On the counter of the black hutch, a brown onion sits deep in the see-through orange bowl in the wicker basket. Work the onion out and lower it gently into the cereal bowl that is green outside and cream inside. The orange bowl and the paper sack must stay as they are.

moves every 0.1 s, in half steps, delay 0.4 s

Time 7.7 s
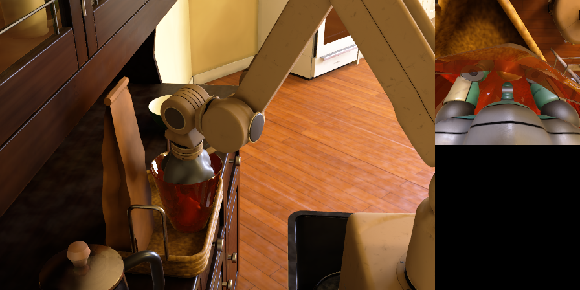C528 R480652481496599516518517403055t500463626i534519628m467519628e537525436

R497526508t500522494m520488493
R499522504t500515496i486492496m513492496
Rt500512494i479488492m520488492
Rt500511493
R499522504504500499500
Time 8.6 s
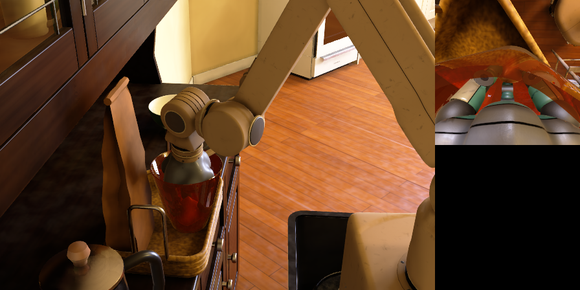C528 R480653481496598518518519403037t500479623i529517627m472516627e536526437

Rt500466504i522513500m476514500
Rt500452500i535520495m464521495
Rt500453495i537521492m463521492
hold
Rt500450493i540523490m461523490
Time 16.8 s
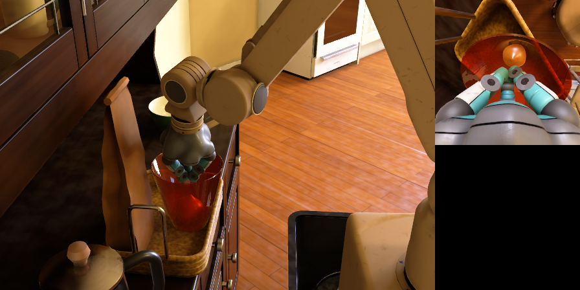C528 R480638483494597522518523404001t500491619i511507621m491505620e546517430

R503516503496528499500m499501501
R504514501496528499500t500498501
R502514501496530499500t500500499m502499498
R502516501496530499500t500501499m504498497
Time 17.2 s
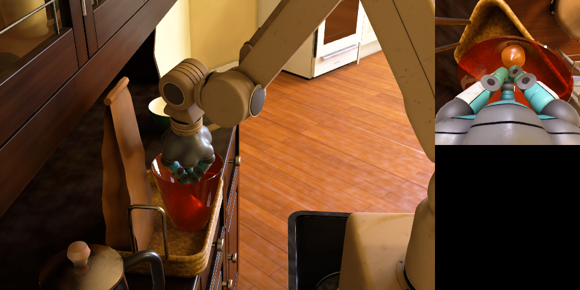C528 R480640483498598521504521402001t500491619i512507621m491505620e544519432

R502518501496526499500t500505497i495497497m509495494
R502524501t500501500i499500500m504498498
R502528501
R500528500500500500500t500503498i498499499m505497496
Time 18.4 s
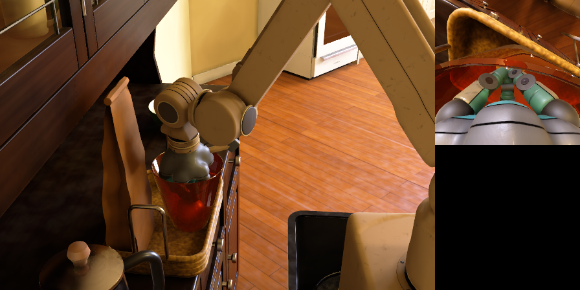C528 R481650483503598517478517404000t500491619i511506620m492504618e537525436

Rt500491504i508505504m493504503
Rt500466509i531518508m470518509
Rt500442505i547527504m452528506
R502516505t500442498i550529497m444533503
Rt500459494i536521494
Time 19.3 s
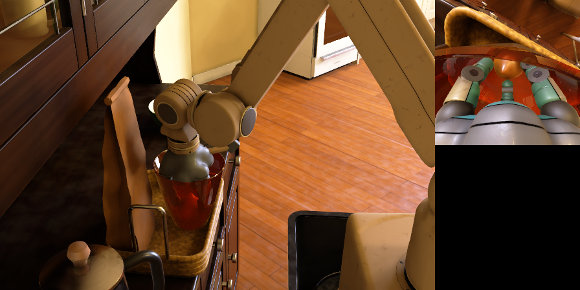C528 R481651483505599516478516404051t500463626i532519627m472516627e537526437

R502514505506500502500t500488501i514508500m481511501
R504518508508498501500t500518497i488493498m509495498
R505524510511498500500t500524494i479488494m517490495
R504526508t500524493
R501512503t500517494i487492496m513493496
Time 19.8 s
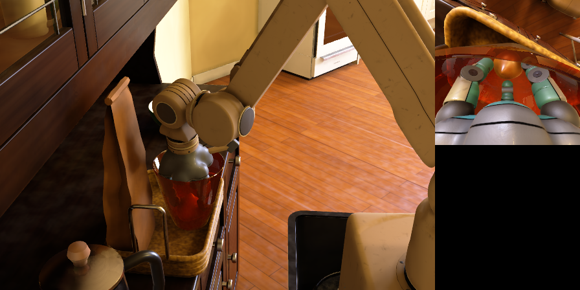C528 R481651483505599516477517404053t500463626i534519628m469518627e536526437

Rt500516492i480489492m519489492
hold
R499514502
hold
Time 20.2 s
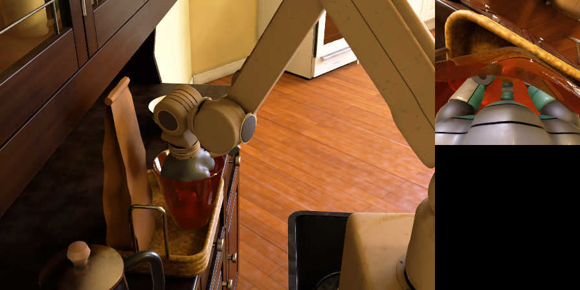C528 R481653484505598520478520405037t500476625i528516627m472516627e535527438

Rt500512494i483490494m516491494
Rt500495501i498499500m501499500
Rt500468502i522513500m479512500
Rt500452498i535520496m465520496
Rt500453494i537521494m462522493
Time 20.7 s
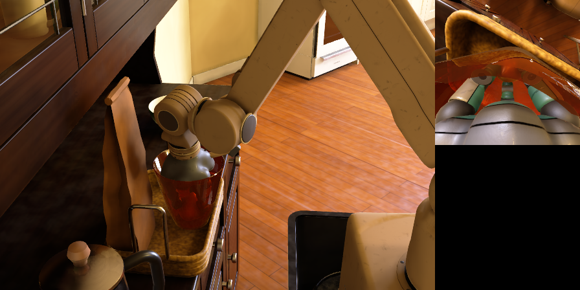C528 R481653484505598520478520405037t500476625i528516627m473516627e535527438

R499508502502500501500t500455496m461523494
Rt500450493i537521492m458524492
Rt500445491i541524490m454527489
Rt500441487i545526486m449530485
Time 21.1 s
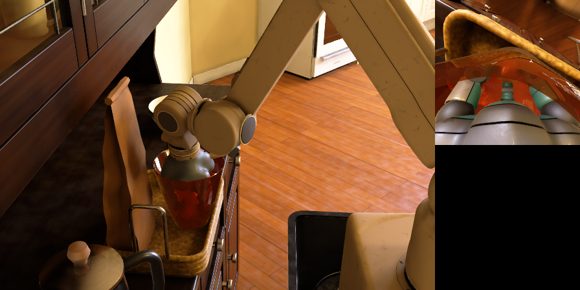C528 R481654484505598520478520405046t500468626i532519628m472516627e535527438

Rt500453495i539523491m454526491
R500512506506500500500t500490502i506504500m492505501
R500520511511500498500t500513498i484491496m512493496
R502524511511500498500t500521494i483490495
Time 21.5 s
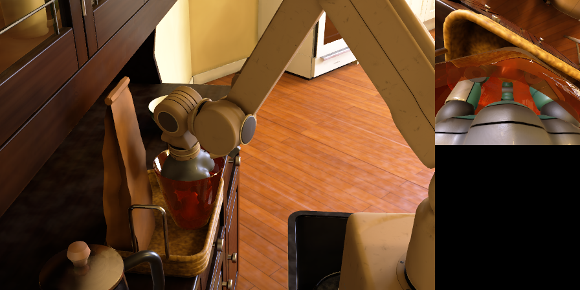C528 R481654484505598519478520405046t500468626i532519628m472516627e534527438

R501524509t500521493
Rt500517492i480488493m517490493
R500524506t500518491i477487491m520488491
hold
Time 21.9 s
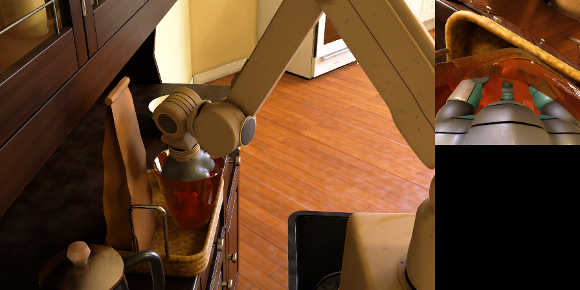C528 R481654485506597522478522405043t500474626i531518628m471517627e534528438

hold
Rt500515493i482490494m517490494
Rt500502499i492495498m506496498
Rt500476502i514508500m484509500
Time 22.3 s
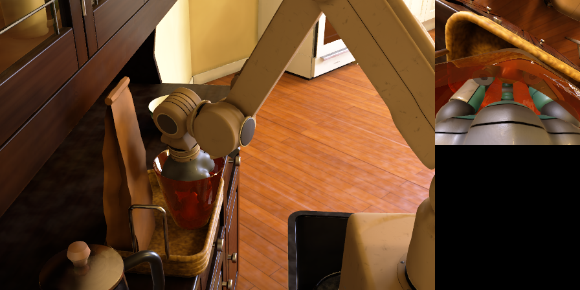C528 R482654485506598521478522405042t500474625i530518627m471516627e534528438

Rt500455498i532518496m470517498
Rt500453496i536521494m461523494
Ri535520494
Rt500452496i537521493m462522492
Rt500445492i541524490m459524488
Rt500440489i545526487m455526485
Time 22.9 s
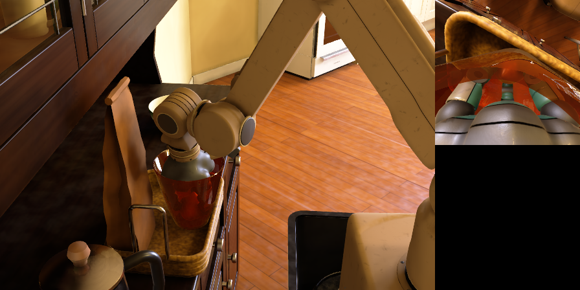C528 R482654485506598521478522405047t500470625i531518628m468518628e534528438

Rt500434484i550529484m452528482
Rt500475502i515509501m486508500
R500522506t500501501i488493496m516491496
Rt500519494i486492495m518490495
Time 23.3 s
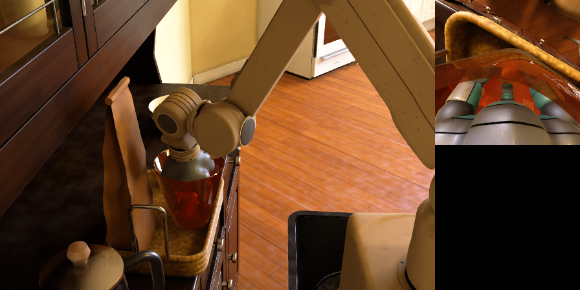C528 R482654485506598521478522405048t500470625i530517627m467519628e534528438

Rt500520493i485492495
Rt500519491i479488492m524486491
Rt500525486i469482484m534480483
Rt500531479i460477472m543475472
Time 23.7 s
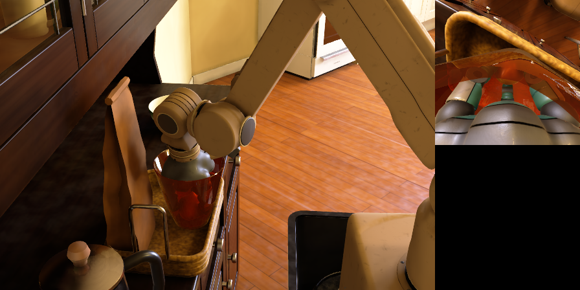C528 R482654485506598521478522405046t500471626i530517627m468519628e534528438

Rt500533477i458476469m545474468
R501522504
R501524504t500532478
R501526504
hold
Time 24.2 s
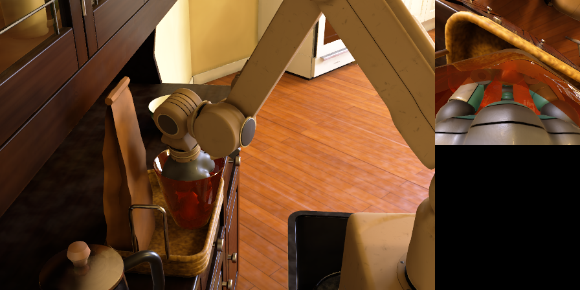C528 R482655485506598521478522405043t500474625i529517627m468518628e534528438

hold
Ri460477472m543475471
Rt500520489i466480479m535480481
Rt500499499i488493495m513493496
Rt500469502i517510500m485509500
Rt500452497i534520495m469518495
Ri539523493m464521492
hold
Rt500446494i543525490m459523490
Rt500440490i546527486m454526486
Rt500435487i550529483m451529483
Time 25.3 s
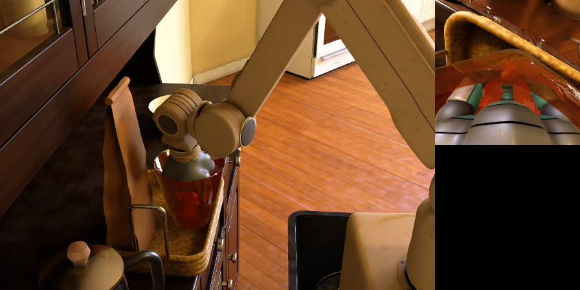C528 R482655485506598521478522405046t500472625i530517627m468519628e534528438

Rt500464500i520512499m482510499
R500524506511500500500t500505498i484491495m519489494
R499522508513500498500t500522489i472484487m530483487
R499526508t500523488i471483486m531482486
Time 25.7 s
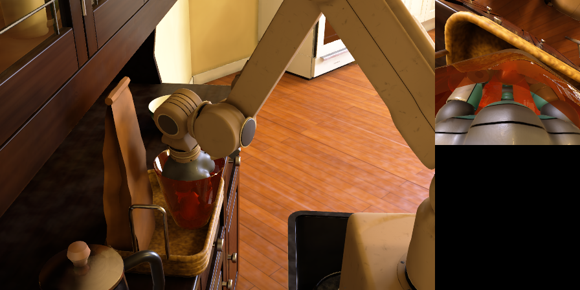C528 R482655485506598521478522405047t500472625i531518628m467519628e534528438

R500528506
R500530506
hold
hold
R501516504506500500500
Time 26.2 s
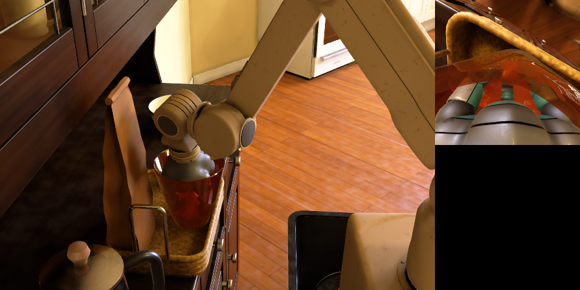C528 R482655485506597522478523405044t500475624i531518628m469518627e533528438

R500506500500500500500
R500502500
R500500500
R500498500
R500496500
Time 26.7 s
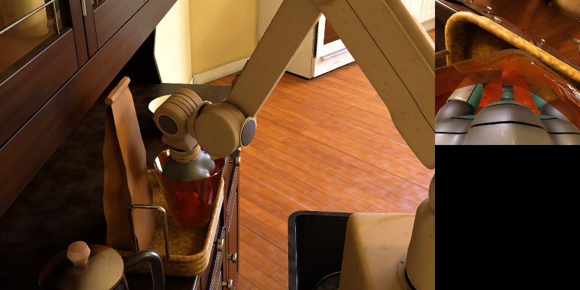C528 R482655485506598520478521405044t500474624i531518628m469518627e534528438

R500494500t500518491i474485489m525486489
R500492500
hold
hold
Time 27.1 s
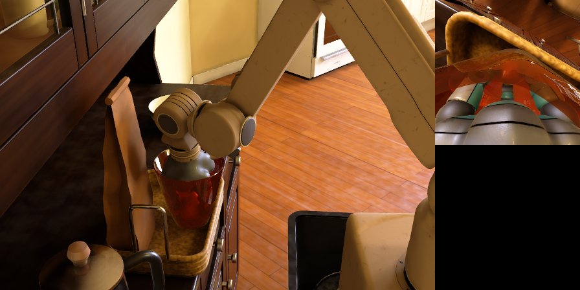C528 R482654485506598521478522405043t500475624i531518628m470517627e534528438

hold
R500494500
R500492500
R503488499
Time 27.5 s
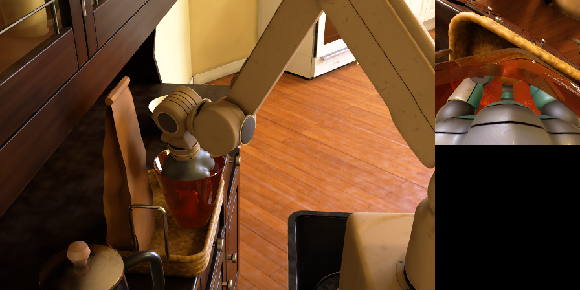C528 R481653485506597522478523405043t500475624i531518628m470517627e534527438

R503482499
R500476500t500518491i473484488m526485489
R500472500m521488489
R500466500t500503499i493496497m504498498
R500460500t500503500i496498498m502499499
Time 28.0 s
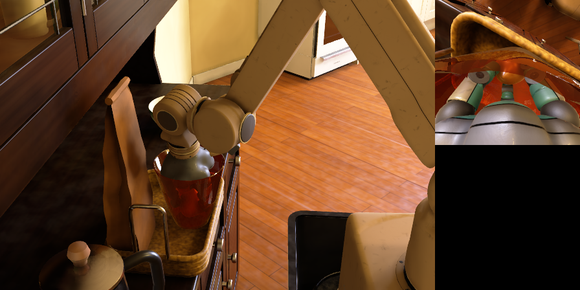C528 R482651485506597522478523405034t500479623i528516627m475515626e536526437

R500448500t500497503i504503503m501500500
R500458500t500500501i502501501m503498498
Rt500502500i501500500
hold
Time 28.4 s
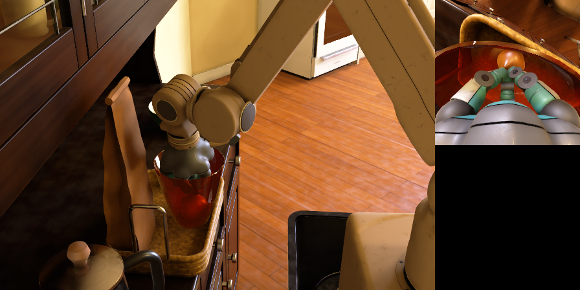C528 R482645485506597522478523405000t500490618i510506620m491505619e540522434

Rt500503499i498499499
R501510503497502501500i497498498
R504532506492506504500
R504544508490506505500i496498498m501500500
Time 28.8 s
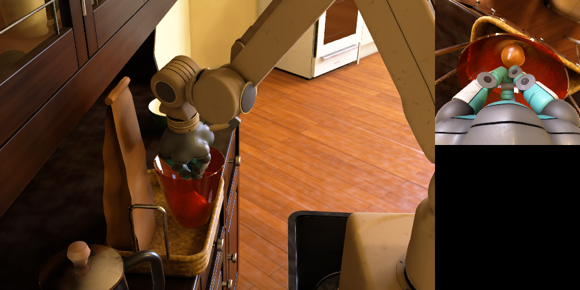C528 R482639485506597522478523405001t500490619i511506620m491505619e543520432

R502542505i494496496m504498497
R500532500
R500526500
R500522500
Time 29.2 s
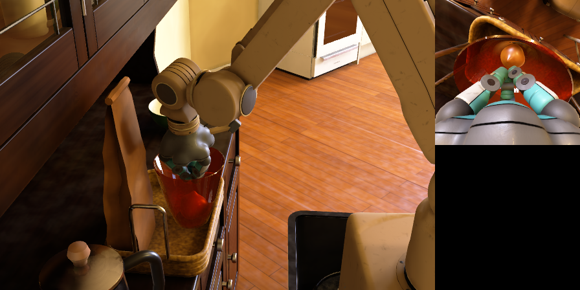C528 R482644486504598518475518405000t500491619i510506620m491505620e541522435

R500518500
R500516500t500501499i498499499m496502502
Rt500502499m498501501
hold
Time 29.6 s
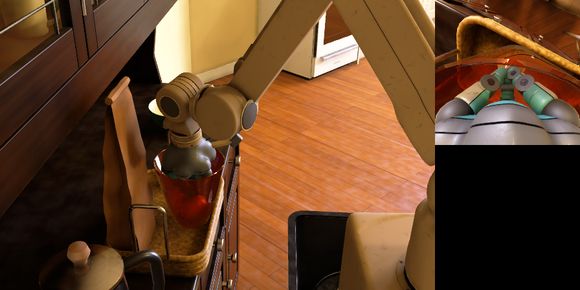C528 R482650486504598517475517405000t500491619i509505620m491505620e538525438

hold
Rt500499501i502501501m497502502
Rt500481507i517510507m483510506
Rt500457509i540523509m462522506
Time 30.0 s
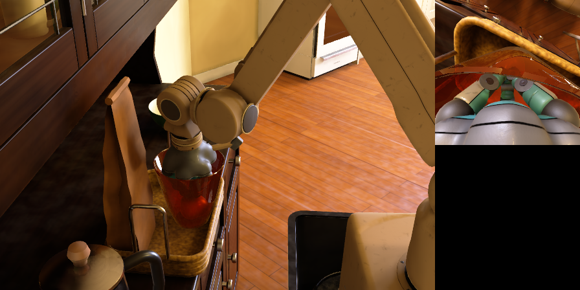C528 R482650486504598517475517405001t500490619i508505619m488507621e537525438

Rt500439504i556532502m454526500
Rt500444494i551529495m458524495
Rt500457492
Rt500453491i540523490m465520492
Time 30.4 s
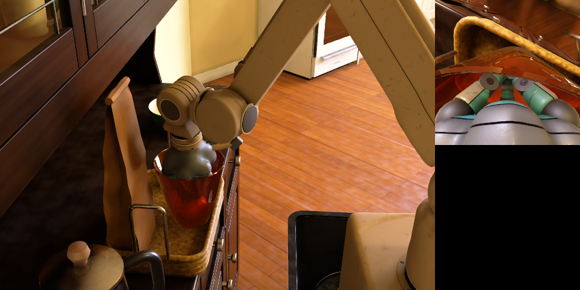C528 R482651486504599517475517405046t500467627i526515627m469518628e537526438

Rt500452490i547527487m461522489
Rt500445486i553531484m457525486
Rt500441483i558534480m454527483
Rt500455493i546527490m460523488
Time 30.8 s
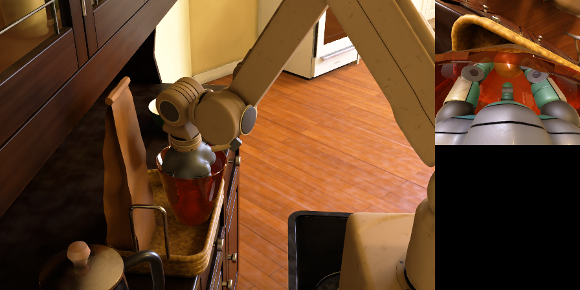C528 R482651486505599516475517405052t500463626i528516627m466520628e537526438

R502512501506500500500t500496501i509505501m493504500
R501520503509500499500t500521495i481489494m520488494
R501526503t500525493i480488493m523487493
R501524503506500500500t500524493i482490494
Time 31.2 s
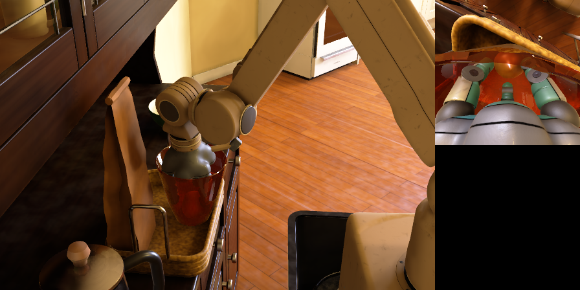C528 R482651486505599516475517405055t500463626i532519628m466520628e537526439

Rt500518493i484491494m516491494
Rt500518491i481489492m519489492
R500516500
hold
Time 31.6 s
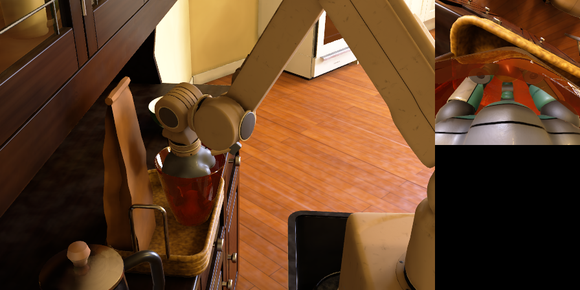C528 R482653487506598519475520405039t500473626i527516627m473516627e535528439

Rt500516492i482490492m517490493
Rt500510496i487493495m513493496
Rt500490501i505503500m494503501
Rt500468501i523513500m471517499
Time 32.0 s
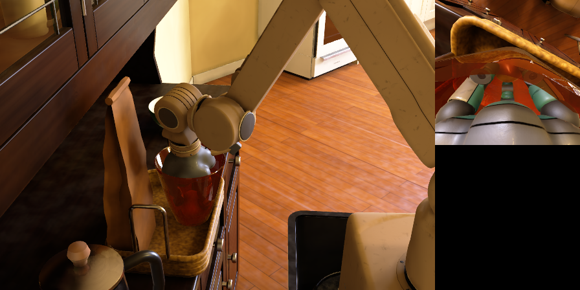C528 R482653487506598519475520405039t500473625i527516627m473515627e535528439

Rt500452496i539522494m462522495
Rt500456496i539523495m462522492
Rt500458496
Rt500452494i545526493m460523489
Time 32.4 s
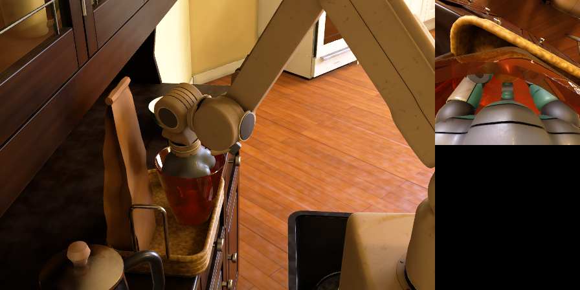C528 R482653487506598518475519405047t500468626i526515626m467519628e535528439

Rt500447491i550529489m456525486
Rt500441487i554531485m453527483
Rt500437483i558534480m449529479
Rt500455495i541524494m468518494
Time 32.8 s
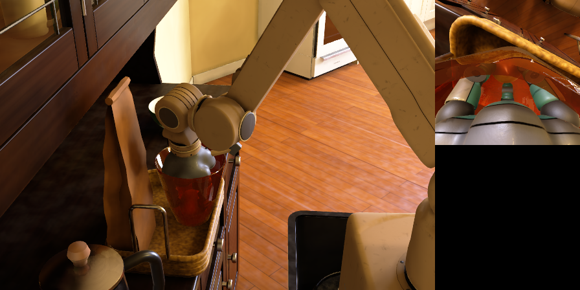C528 R482653487506598518475519405047t500468626i526515626m467519628e535528439

R502516501511500500500t500497500i503502501m501500500
R502520501515500499500t500516494i491495496m521488493
R501524503i490494496m522488493
R501524503509498499500t500518493i485492494m521488493
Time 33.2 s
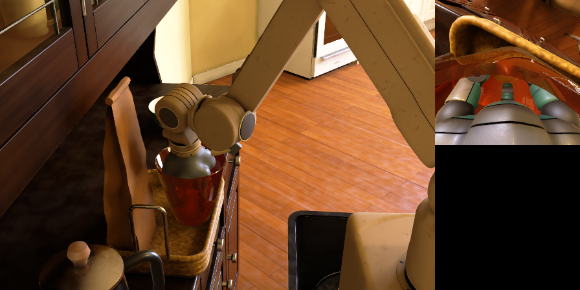C528 R482653487506598518475519405047t500468626i526515626m467519628e535528439

Rt500518492i483490492m522487491
R499524502
hold
hold
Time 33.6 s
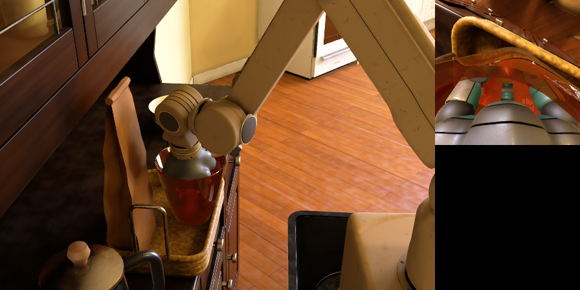C528 R482654487506597522474523406042t500471625i526515626m470518628e534528439

Rt500514494i486492494m518489493
Rt500498500i501500500m503498499
Rt500476502i523513501m481511500
Rt500459498i538522496m468519496
Rt500452495i543525493m464521493
Rt500455496
Rt500448493i546527492m464521492
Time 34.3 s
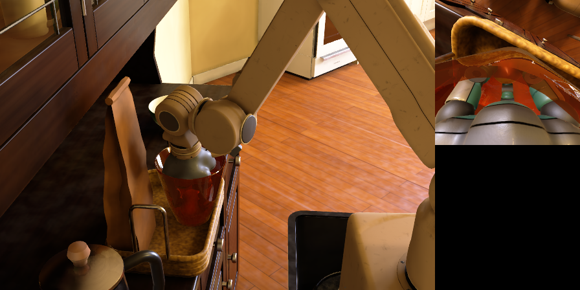C528 R482654487506598521475522406044t500470625i526515626m469518628e534528439

Rt500444490i551529488m460523489
Rt500442488i555532483m455526486
Rt500437485i558533479m452528483
Rt500430478i562536474m448530479
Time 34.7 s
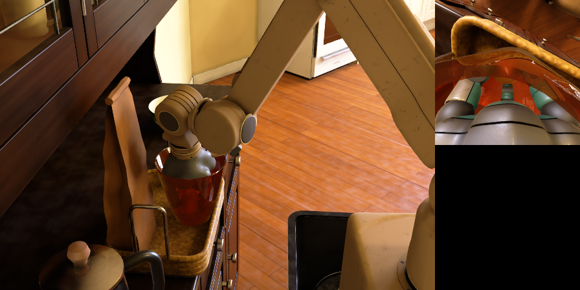C528 R482654487506598521475522406046t500468626i527515627m467519628e534528439

Rt500482502i515509501m487507500
R502522501t500518492i484491493m519489494
R502524501t500520491i483490492m524486491
R502528501m524486491
R500528500
hold
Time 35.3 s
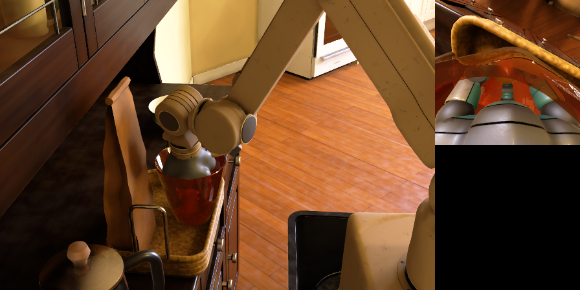C528 R482654487505598521475522406046t500468625i526515626m467519628e534528439

hold
R497510503507500498500
R494494506505500498500
R495492507
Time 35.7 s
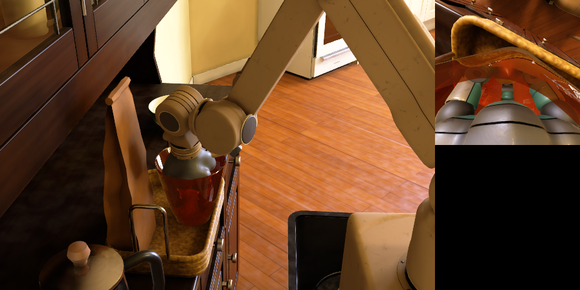C528 R482654487505598522475522406042t500471625i526515626m469518627e534528439

R499496504t500514494i481489492
R499508502t500509496i481489491
R499516502
R499518502m519491492
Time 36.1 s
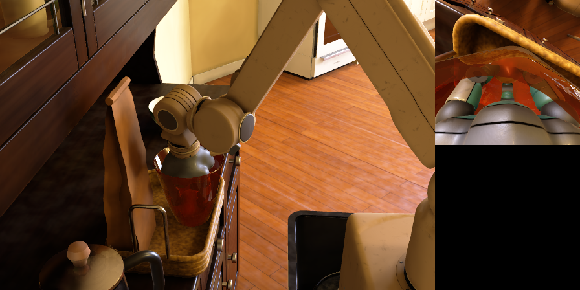C528 R481652487506597522475523406034t500478622i525515626m474515627e535527438

Rt500510495i484491492
hold
hold
R499516504t500506497i487493494m515491494
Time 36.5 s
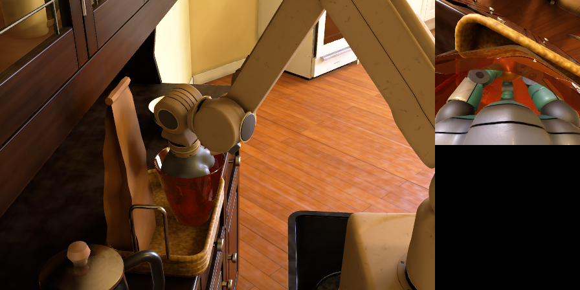C528 R481653487505597522475523406032t500479622i524514626m474515627e535527438

Rt500490503i502501500m500500499
Rt500467505i524514501m477513501
Rt500447500i539523496m463522496
Rt500454497i541524494m461523494
Rt500453495i541524493m465520493
Rt500448493i543525491m462522492
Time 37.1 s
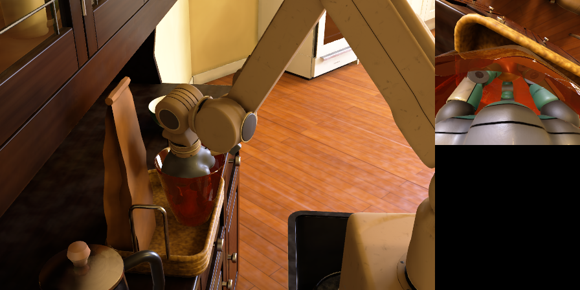C528 R481653487504597522475522406043t500470625i528516626m471517627e535527438

Rt500446491i543525487m458524489
Rt500438486i545526483m454526485
Rt500436484i549528480m451529482
Rt500447492i538522490m457525488
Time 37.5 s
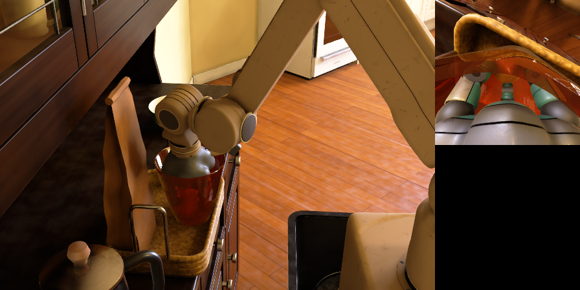C528 R481653487504597522475522406052t500469625i535520628m468519628e535528439

R498516506t500488502i505503500m489506500
R499520508506500496500t500515497i478487494m517490495
R501524509t500519495i478487493m520488493
R499526508t500519494m516491495
Rt500518491i479488492m522487492
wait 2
Rt500516492i482490493m517490495
